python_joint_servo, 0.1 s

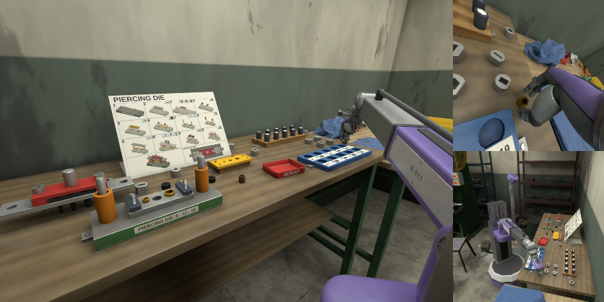R joints 8 99 285 3 -62 -6, 912 -91 31, 0 0 -100, 100 -5 0, 33, tips 15 24 121, 24 71 123, 6 71 122, -9 31 78, -18 32 71. Torso joints 471. Base. Camera -184 339 323, 93 14 -33, 15 -99 0
arm.servo_j([0.134, 1.731, 0.285, 0.059, -1.084, -0.097])
arm.gripper.move(0.033)
arm.move_thumb(0.015, 0.024, 0.121)
arm.move_index(0.024, 0.071, 0.123)
arm.move_middle(0.006, 0.071, 0.122)
arm.move_ring(-0.009, 0.031, 0.078)
arm.move_little(-0.018, 0.032, 0.071)
torso.move(0.471)
base.move(0.000, 0.000, 0.000)

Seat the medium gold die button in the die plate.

arm.servo_j([0.133, 1.719, 0.283, 0.058, -1.071, -0.097])
arm.move_middle(0.006, 0.070, 0.122)
